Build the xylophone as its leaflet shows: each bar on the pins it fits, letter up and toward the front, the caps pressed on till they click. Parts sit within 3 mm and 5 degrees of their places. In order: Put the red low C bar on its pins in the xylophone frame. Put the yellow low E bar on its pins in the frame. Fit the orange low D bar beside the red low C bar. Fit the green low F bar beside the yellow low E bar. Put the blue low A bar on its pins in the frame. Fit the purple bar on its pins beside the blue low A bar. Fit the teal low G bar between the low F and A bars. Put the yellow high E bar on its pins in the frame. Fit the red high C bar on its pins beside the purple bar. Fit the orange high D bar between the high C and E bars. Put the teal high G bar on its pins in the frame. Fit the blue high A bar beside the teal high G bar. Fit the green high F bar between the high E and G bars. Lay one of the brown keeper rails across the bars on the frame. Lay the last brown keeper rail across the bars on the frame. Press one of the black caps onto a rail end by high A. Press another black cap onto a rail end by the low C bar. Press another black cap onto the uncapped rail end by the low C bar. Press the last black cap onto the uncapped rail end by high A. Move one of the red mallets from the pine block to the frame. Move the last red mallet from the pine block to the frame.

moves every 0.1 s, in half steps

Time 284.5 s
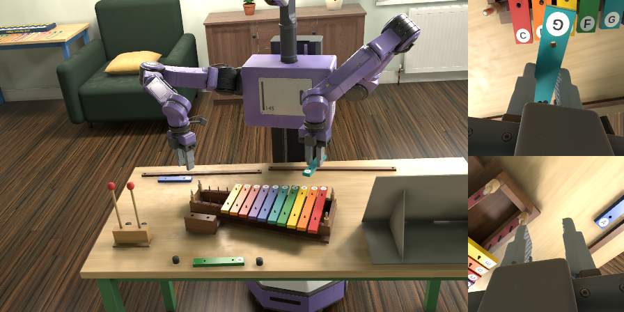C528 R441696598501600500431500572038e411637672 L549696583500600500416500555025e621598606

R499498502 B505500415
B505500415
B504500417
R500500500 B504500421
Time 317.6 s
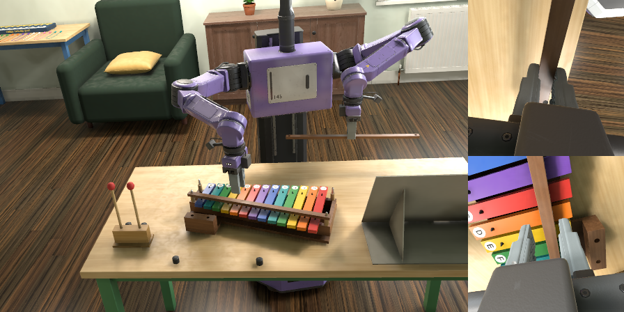C528 R488699558501600499463500407030e446644631 L594697631500600500513501599017e660618677

hold
hold
hold
hold
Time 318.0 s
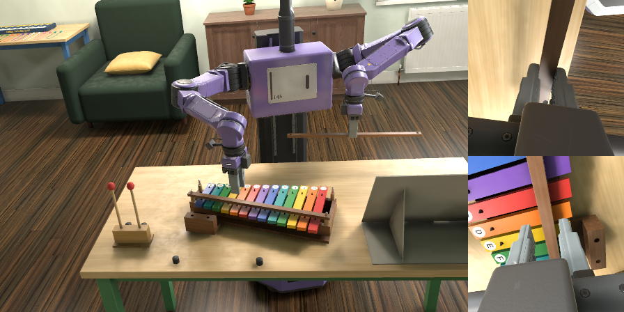C528 R488699558501600500462500407030e446644631 L594696631500600500513500599017e660617678

B501500497
B505500489
L500498500 B510500477
R497504498 B515500465
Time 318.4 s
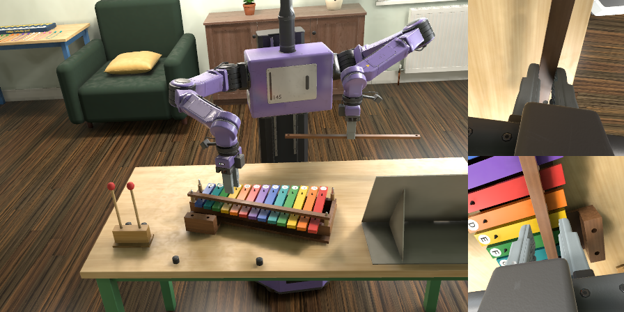C528 R481699558501600499458500409030e443644632 L591696627500600500518500598017e659617672

R495504497 L498500496500502500500 B519499454
R496502500 B524499444
B527498436
B530498430
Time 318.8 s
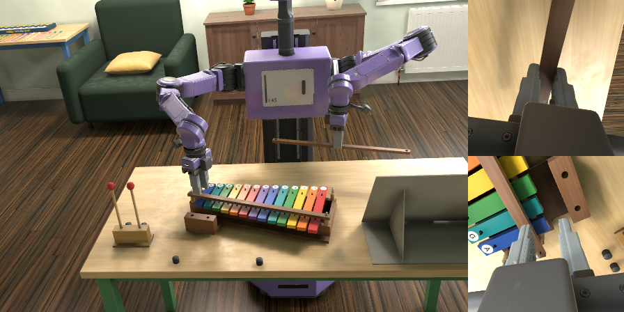C528 R454699561501600499443500418030e431644640 L574696609500600500535500594017e651617644

L498500499 B532498425
R497500501 B533498423
B533498420
B533498420
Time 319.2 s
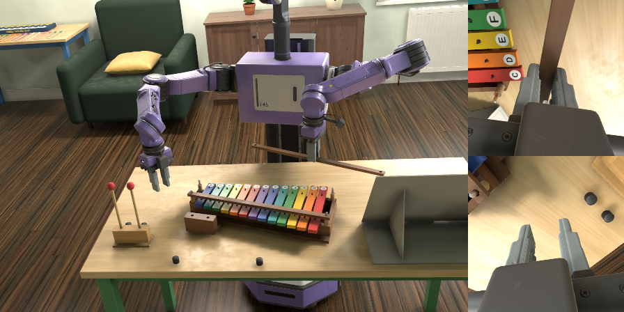C528 R421700571501600499426500433030e416644653 L549696591500600500555500583017e632617608

B532498424
B529498429
R502500501 B525498437
B522499446
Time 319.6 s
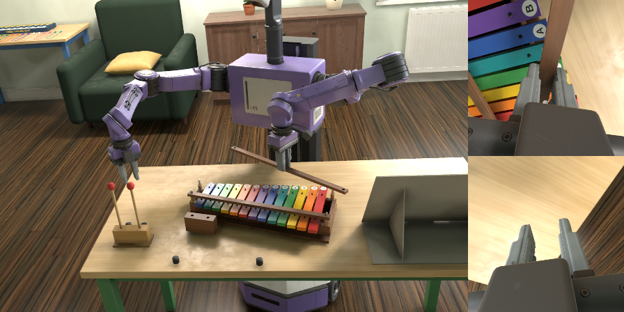C528 R395700586501600499414500449030e406644668 L524696580500600500571500571017e607617579

R503498502 B518499457
R503498499 B513499468
B508499480
R503498499 L503498502
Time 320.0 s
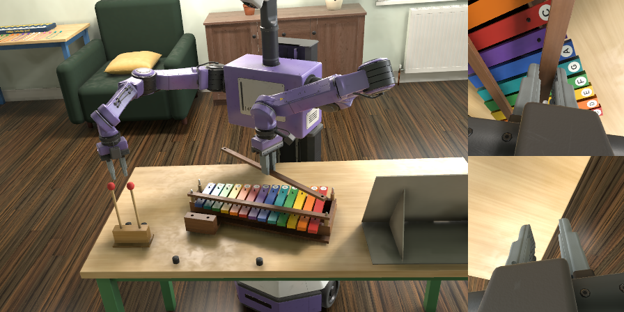C528 R385700592501600499410500455030e402644675 L513696577500600500576500565017e594617568

R505498499
hold
hold
R498500499 L500500500
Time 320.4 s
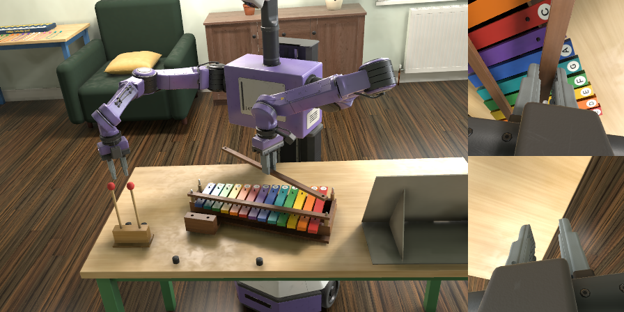C528 R386700592500600499410500455030e402644675 L514696577500600500576500565017e594617568

hold
hold
hold
R523504469496508500507 L493490500500470500500
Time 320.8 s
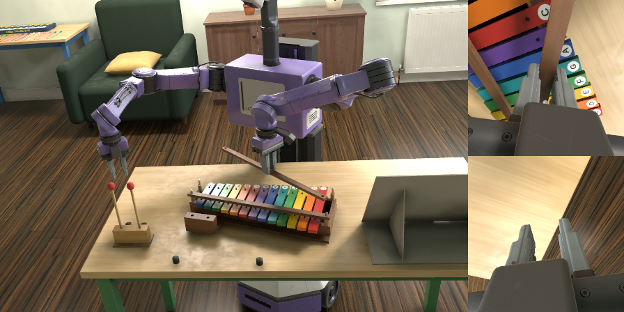C528 R386699592500600499410500456030e402644675 L514696577500600500576500565017e594618568

R545510436490514497500 L483482502500442500500
R571520395484524495500 L474490501500416500500
R587530372480528495500e536518419 L474508501500410500500e458462512
R594548363478530494500e543530411 L478540501500426500500e455482501
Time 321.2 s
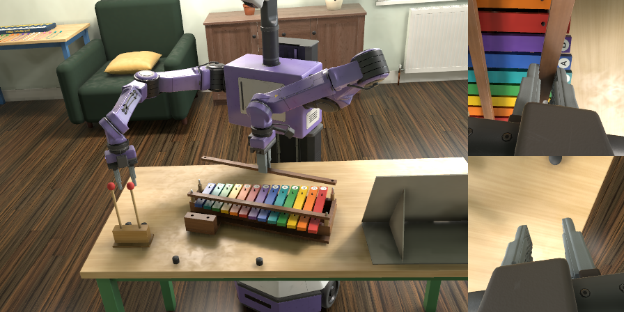C528 R397703576502600491405499468037e406644666 L510695577500600500540500592017e589611570

R591566368479528492500e547540416 L486562501500450500500e458500489
R570580400482522494500e539544433 L493556500500474500500
R546582434487516495500
R521562468
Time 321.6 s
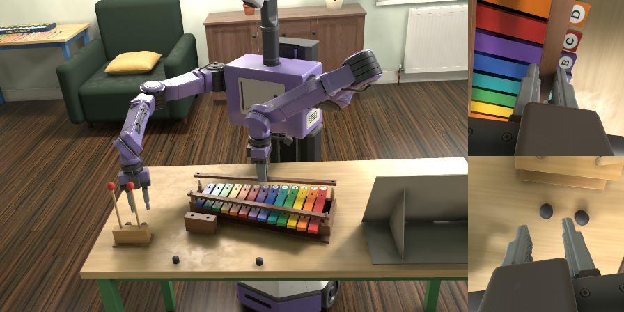C528 R408716559504598482402500479037e413651653 L509704577500600500524500597017e583611569

hold
hold
hold
hold
L500502500
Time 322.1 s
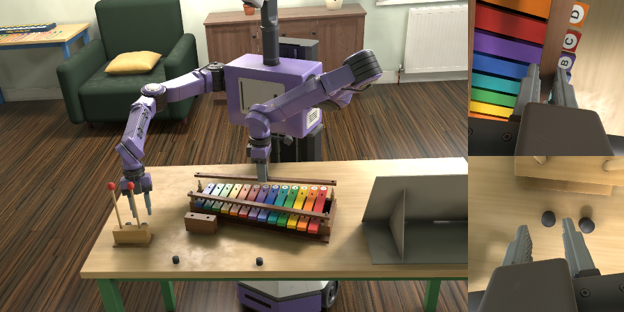C528 R408718559504598480402500480037e414653652 L509703577500600500524500597017e583611569

L501504498
L501508498502498501500
L502510497
L501512498
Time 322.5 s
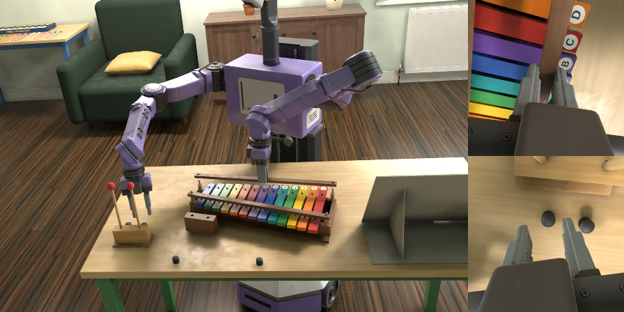C528 R408718559504598480402500480037e414653652 L509705577500600500523500597017e583612568

L501514498
L502514501
L502512501
L500512500
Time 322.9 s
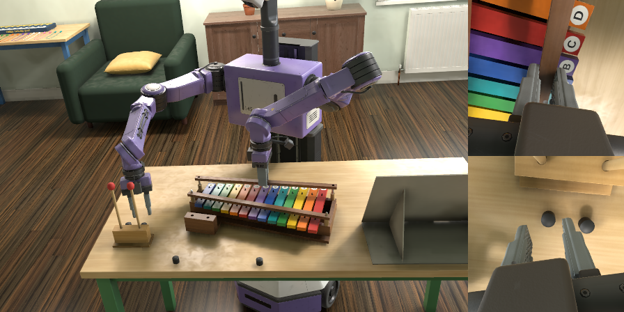C528 R408718559504598480402500480037e414653652 L509707577500600501523500597017e583613568

L500512500
L500514500
L500514500
L500514500
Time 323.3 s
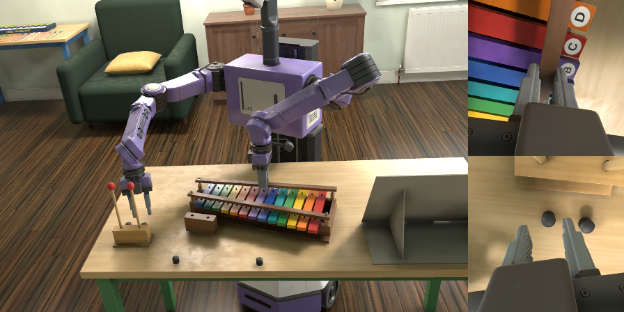C528 R408718559504598480402500480037e414653652 L509709577500600501523500597017e582613567

L500514500
L500512500
L500512500
L500510500
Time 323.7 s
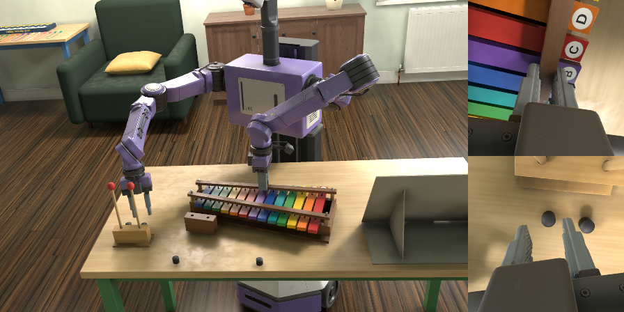C528 R408718559504598480402500480037e414653652 L509711577500600501523500597017e581614566

hold
L500504500
hold
hold
R500524496
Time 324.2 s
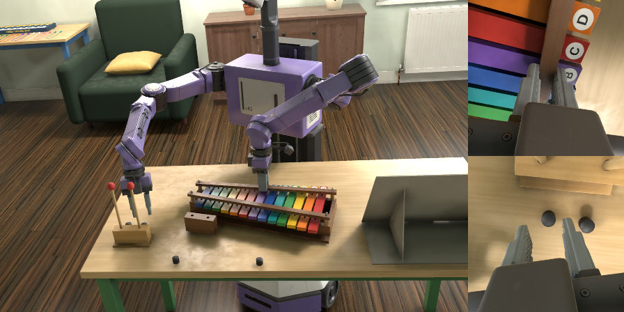C528 R408718559504598480402500480037e414653652 L509712577500600500523500597017e580614566

R499548495
R499566495
R498564496
R499544497
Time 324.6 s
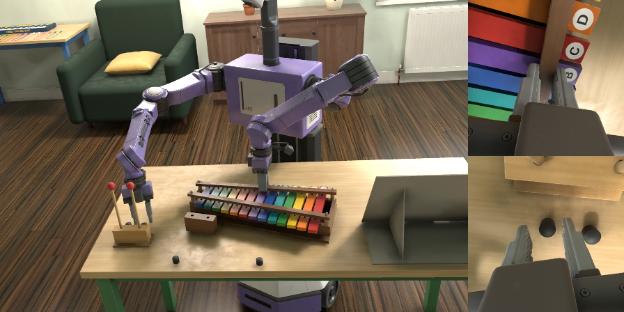C528 R408727558504598481402500480037e415657650 L509712577500600500523500597017e580614566

R500524500499500502463
hold
hold
hold
